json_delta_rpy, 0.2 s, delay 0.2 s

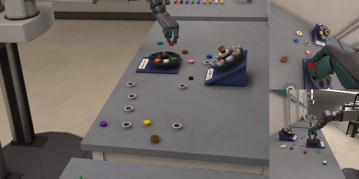R 730 70 94, -2 0 -100, 78 -62 -1, 17, tips 15 32 122, 23 63 123, 7 64 123, -8 30 71, -17 31 64. Base. Camera 1008 -1847 831, -21 87 -45, 98 20 -7

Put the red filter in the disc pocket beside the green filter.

{"arm": {"position": {"x": 6.6, "y": -15.3, "z": -14.1}, "rotation": {"roll": 0.0, "pitch": -0.1, "yaw": 2.7}, "grip": 0.02}}
